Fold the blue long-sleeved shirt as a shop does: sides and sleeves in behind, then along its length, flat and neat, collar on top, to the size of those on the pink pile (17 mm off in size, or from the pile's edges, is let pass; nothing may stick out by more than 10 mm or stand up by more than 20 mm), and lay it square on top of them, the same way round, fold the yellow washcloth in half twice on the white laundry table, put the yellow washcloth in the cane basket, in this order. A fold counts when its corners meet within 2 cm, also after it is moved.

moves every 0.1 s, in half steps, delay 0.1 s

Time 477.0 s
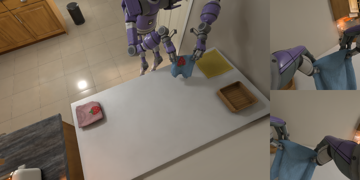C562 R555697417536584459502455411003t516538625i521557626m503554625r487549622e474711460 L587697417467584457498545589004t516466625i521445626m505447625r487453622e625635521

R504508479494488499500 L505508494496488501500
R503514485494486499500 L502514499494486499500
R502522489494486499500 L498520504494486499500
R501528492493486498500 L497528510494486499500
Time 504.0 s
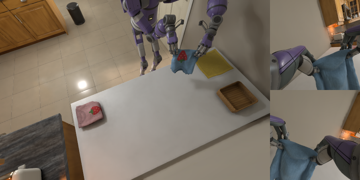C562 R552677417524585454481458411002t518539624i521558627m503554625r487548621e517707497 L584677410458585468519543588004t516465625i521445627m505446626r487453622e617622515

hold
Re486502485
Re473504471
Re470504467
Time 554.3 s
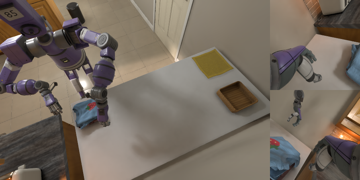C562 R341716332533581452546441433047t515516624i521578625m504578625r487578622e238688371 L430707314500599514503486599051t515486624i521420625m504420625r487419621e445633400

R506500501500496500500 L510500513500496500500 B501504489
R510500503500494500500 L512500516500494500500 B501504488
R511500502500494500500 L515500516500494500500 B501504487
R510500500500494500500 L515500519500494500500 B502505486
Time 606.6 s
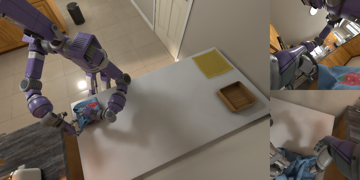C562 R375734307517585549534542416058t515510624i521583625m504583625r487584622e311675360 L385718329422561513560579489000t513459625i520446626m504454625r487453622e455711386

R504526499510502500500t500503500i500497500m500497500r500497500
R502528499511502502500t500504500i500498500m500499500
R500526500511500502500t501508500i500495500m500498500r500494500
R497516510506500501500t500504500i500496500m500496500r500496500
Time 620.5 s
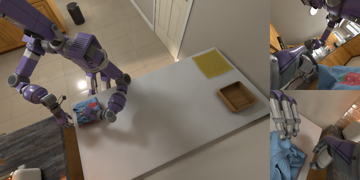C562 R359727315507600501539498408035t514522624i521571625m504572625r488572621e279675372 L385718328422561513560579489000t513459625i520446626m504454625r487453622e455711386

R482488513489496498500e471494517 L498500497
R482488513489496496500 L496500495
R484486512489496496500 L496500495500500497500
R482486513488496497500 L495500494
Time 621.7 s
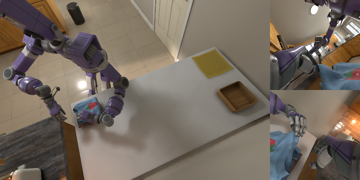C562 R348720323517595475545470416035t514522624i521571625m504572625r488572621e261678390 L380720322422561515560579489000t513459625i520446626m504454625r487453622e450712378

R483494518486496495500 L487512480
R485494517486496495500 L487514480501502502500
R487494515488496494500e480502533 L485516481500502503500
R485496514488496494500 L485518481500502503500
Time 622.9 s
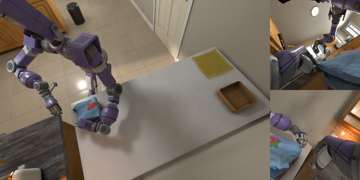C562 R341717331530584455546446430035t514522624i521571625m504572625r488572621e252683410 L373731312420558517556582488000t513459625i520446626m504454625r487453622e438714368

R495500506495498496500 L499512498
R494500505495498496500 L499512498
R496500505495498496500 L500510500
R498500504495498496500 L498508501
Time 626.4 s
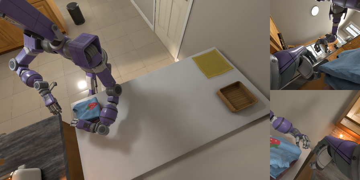C562 R340716332533581452546441433035t514522624i521571625m504572625r488572621e252684415 L371730311420558517556582488037t515479624i521427625m504427625r487426622e438713366

L509500488
L509500488
L510500487
L512496486502498499500
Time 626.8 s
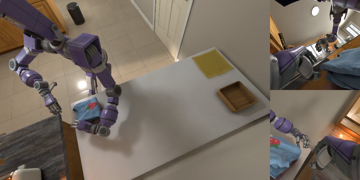C562 R340716332533581452546441433035t514522624i521571625m504572625r488572621e252684415 L374730308420558517556582488037t515479624i521427625m504427625r487426622e437712364

L516482488500492493500
L519466488498488487500
L520460493497486482500
L519464495498484481500
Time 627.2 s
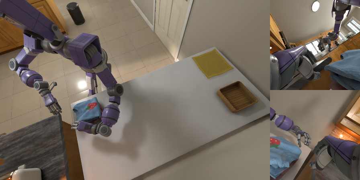C562 R340716332533581452546441433035t514522624i521571625m504572625r488572621e252684415 L378723306426566509566575493037t515479624i521427625m504427625r487426622e444710366

L519470498500484477500
L519474498502484476500
L517478499502484476500
L517480499501484474500
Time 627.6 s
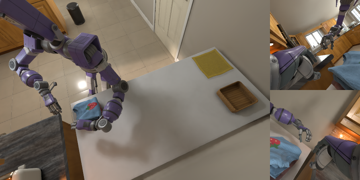C562 R340716332533581452546441433035t514522624i521571625m504572625r488572621e252684415 L382719305437578502578563501037t515479624i521427625m504427625r487426622e453706370

L517482499501482474500
L517484502501482474500
L518484504501482472500e545456503
L516484505502484473500
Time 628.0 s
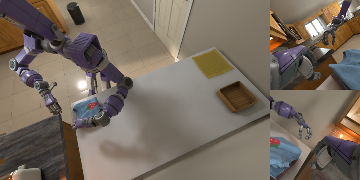C562 R340716332533581452546441433035t514522624i521571625m504572625r488572621e252684415 L387715305457590495589543514037t515479624i521427625m504427625r487426622e463698371

L515484506502484473500
L515484506503482475500
L515484506508482474500
L516486508511480474500
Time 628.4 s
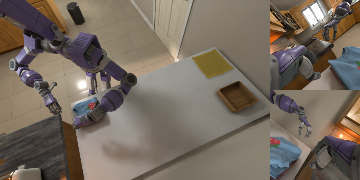C562 R340716332533581452546441433035t514522624i521571625m504572625r488572621e252684415 L391712307477597494593524528037t515479624i521427625m504427625r487426622e470688370

L515486506510482477500
L513486508510482477500
L513488508510482477500
L513490510509484478500
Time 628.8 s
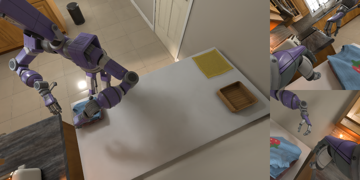C562 R340716332533581452546441433035t514522624i521571625m504572625r488572621e252684415 L395709309495600500591505542037t515479624i521427625m504427625r487426622e473679366

L513490510507486480500
L512490509507486480500
L509492508508486481500
L509494508508488484500
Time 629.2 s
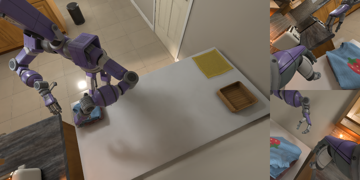C562 R340716332533581452546441433035t514522624i521571625m504572625r488572621e252684415 L397707311508600505586490551037t515479624i521427625m504427625r487426622e472675362

L506496505503492490500
hold
hold
hold
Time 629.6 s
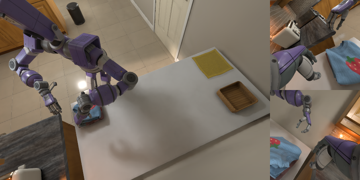C562 R340716332533581452546441433035t515522624i521572625m504572625r488572621e252684415 L398707312512599507583486553037t515479624i521427625m504427625r487426622e472675361

Rt505501500i500505501m500501500
Rt529515498i501524500m500512502r500505501
Rt549536485i503546492m500536503r499522502
Rt547555468i505555480m500565489r497543496
Rt521562456i505546474m500565476r496557483
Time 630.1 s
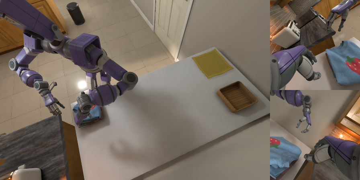C562 R340716332533581452546441433045t569564605i525624614m504623624r486604622e252684415 L398707312512599507583486553037t515479624i521427625m504427625r487426622e472675361

Rt492551462m500543476r497545480
Rt490528478i501512489
Rt489513490i500505495m500506493r499510491
Rt495504498r499507492
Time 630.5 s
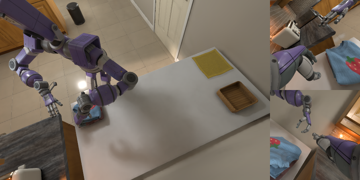C562 R340716332533581452546441433030t560602575i527642598m504652604r483639603e252684415 L398707312512599507583486553037t515479624i521427625m504427625r487426622e472675361

R507506500501502502500t495502500
R522516499501504502500
R534526499504506502500
R539530498504510502500
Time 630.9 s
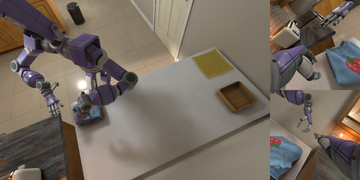C562 R345721332530582452544443430029t555604574i527643597m504653602r482645597e255689413 L398707312512599507583486553037t515479624i521427625m504427625r487426622e472675361

R543534500505510504500
R544536499505510504500e541542478
R546540500505510504500e546544478
R546542500505510504500e549546482
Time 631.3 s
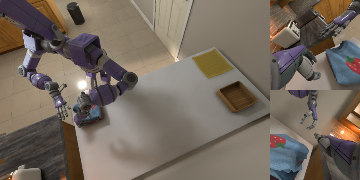C562 R353728332525585453540447425029t555604574i527643597m504653602r482645597e264699409 L398707312512599507583486553037t515479624i521427625m504427625r487426622e472675361

R546542500505510504500e553544487
R547540499505510504500e556540488
R544542502505510504500e554538492
R537540502505508504500e546532495
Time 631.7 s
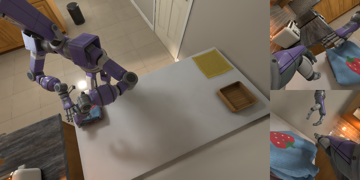C562 R363737332519587455535451420029t555604574i527643597m504653602r482645597e276708406 L398707312512599507583486553037t515479624i521427625m504427625r487426622e472675361

R526540501504506502500e536524501
R514540499e523518507
R506530501e512510509
R501516502
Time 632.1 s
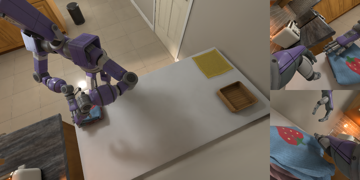C562 R367745332517588456533453418029t555604574i527643597m504653602r482645597e282712407 L398707312512599507583486553037t515479624i521427625m504427625r487426622e472675361

R500504500
hold
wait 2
R499502498500502503500
R497506500
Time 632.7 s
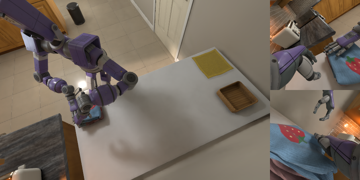C562 R366746332516588456533453418029t555604574i527643597m504653602r482645597e282712407 L398707312512599507583486553037t515479624i521427625m504427625r487426622e472675361

R497510500498502504500
R497512500498504507500
R500514500499504506500
R500516500499504506500
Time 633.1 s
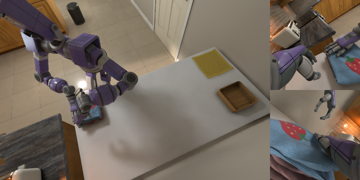C562 R366748332513588455533453418029t555604574i527643597m504653602r482645597e284714408 L398707312512599507583486553037t515479624i521427625m504427625r487426622e472675361

R500516500499502506500
R500516500
R500518500498502501500
R500516500
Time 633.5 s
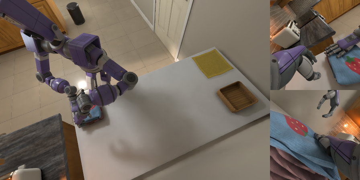C562 R366752332509588454533454418029t555604574i527643597m504653602r482645597e286715409 L398707312512599507583486553037t515479624i521427625m504427625r487426622e472675361

R500510500500500500500
Rt501500500
hold
hold
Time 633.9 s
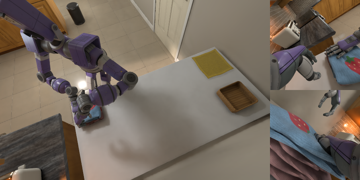C562 R366753332509588454533454418029t556604574i527644597m504653602r482645597e286715409 L398707312512599507583486553037t515479624i521427625m504427625r487426622e472675361

Rt501500500i500499500
Rt501499500
R500502500t502499500
R500506500t499500500
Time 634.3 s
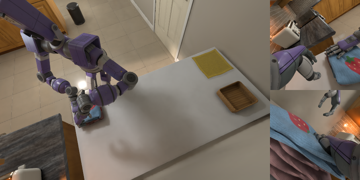C562 R366753332509588454533454418030t558603574i527643596m504653602r482645597e286715409 L398707312512599507583486553037t515479624i521427625m504427625r487426622e472675361

R500512500t499500500
R499514498t499500500
R499514498
R498516501
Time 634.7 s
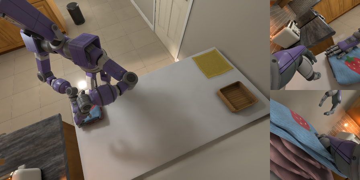C562 R366755332510588454533453418030t556604574i527644596m504653602r482645597e286716410 L398707312512599507583486553037t515479624i521427625m504427625r487426622e472675361

R498514501t499500501
R498516501i501499502
R497516500t500500501
R497516500
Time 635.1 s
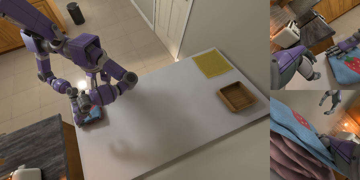C562 R366756332511588454533453418030t556604574i527645595m504653601r482645597e287716410 L398707312512599507583486553037t515479624i521427625m504427625r487426622e472675361

R497518500i500498503 L499500498
Ri500497504
R494518499t501499501
hold
R496520498i501496504
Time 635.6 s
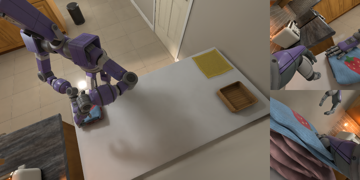C562 R366756332511588454533453418029t556604574i527644596m504653601r482645597e287716411 L398707312512599507583486553037t515479624i521427625m504427625r487426622e472675361

Rt500499502
Ri501496504
Ri501497504
Rt501499501
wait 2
R494518499i501496505
hold
R494520499t500499501
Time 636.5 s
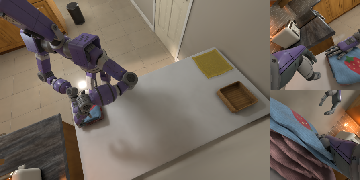C562 R366756332511588454533453418030t556604574i527644596m504653601r482645597e287716411 L398707312512599507583486553037t515479624i521427625m504427625r487426622e472675361

Ri501497503
Rt500499501
Ri500497503
Ri500495504
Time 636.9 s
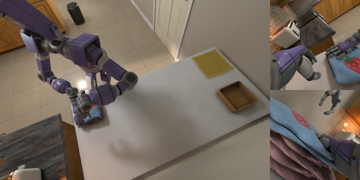C562 R366756332511588454533453418030t555604574i527644596m504653601r482645597e287716411 L398707312512599507583486553037t515479624i521427625m504427625r487426622e472675361

hold
Ri500496504
Ri499496504
Ri499496505
Ri499497504
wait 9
R496504501500502507500
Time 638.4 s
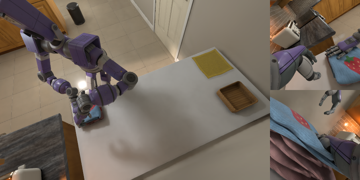C562 R366756332511588454533453418030t555604574i527643597m504653601r482645597e287716410 L398707312512599507583486553037t515479624i521427625m504427625r487426622e472675361

R496486501
R497468502498498504500
R492454503496496501500
R485448507498494497500t500501500i500500501e467480493
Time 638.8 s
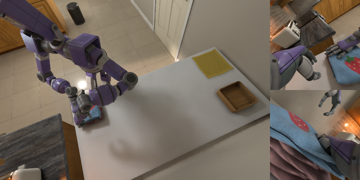C562 R365751332509588454534454418029t556603575i526640600m504653601r482645597e284714410 L398707311512599507583486553037t515479624i521427625m504427625r487426622e472675361

R478452511498492494500i500502498e458474497
R474462515496492495500t499501499i500503497
R467468520495490494500i500502497
R463474523494490492500
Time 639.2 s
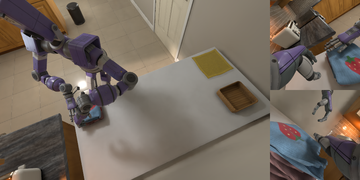C562 R359740336516587453538450422029t555604575i526642600m504653601r482645597e274709411 L398707311512599507583486553037t515479624i521427625m504427625r487426622e472675361

R458478527492490493500
R457486533492490493500
R455488534495492494500
R454494532495492494500
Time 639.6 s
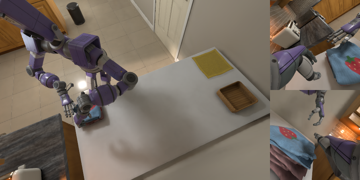C562 R351737341523583450540445427028t555604574i526641600m504653601r482645597e264703422 L398707312512599507583486553037t515479624i521427625m504427625r487426622e472675361

R461498527496494495500e467470545
R478500517498496497500e481480525
R492502506e493494508
Re498500501
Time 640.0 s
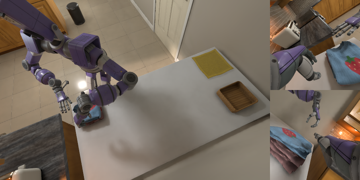C562 R345736346528581448541441430028t555604574i526641600m504653601r482645597e259699429 L398707312512599507583486553037t515479624i521427625m504427625r487426622e472675361

hold
R500496497503502500500
R503480485508504504500
R508462474515504506500
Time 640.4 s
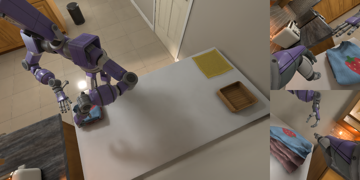C562 R345735346527582450541443429028t555604574i526641600m504653601r482645597e258698425 L398707312512599507583486553037t515479624i521427625m504427625r487426622e472675361

R511454469519504508500
R510456470518502507500
R505472484511500504500
R502490496504500502500
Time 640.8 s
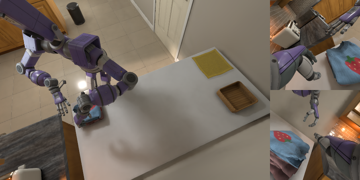C562 R346726340521589460542455421028t555604574i526641600m504653602r482645597e258692412 L398707311512599507583486553037t515479624i521427625m504427625r487426622e472675361

hold
hold
Ri501500500
Rt511492504i499495505m500498503r500500501
Rt523467521i497485514m500487512r501495506
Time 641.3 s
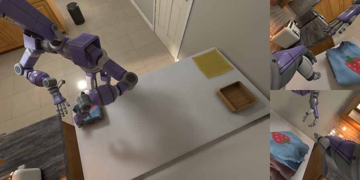C562 R347726340521589460542455421028t557603575i526639602m504653602r482645597e258692411 L398707312512599507583486553037t515479624i521427625m504427625r487426622e472675361

Rt514437538i496479516m500474519r503482516
Rt480414545i496473516m500466517r504477518
Rt442413530m500471512r503478514
Rt450444513m500481506r502478510
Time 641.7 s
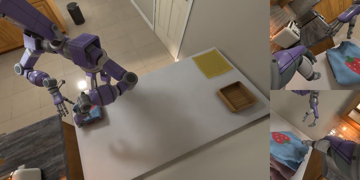C562 R346726340521589460542455421080t551518624i521607624m504618623r486622616e258692411 L398707312512599507583486553037t515479624i521427625m504427625r487426622e472675361

Rt465470500m500488503
Ri500501500
R500500497t493499500i500499501m500494500r501494501
R502496489506502501500t497505501m500498500r501495500
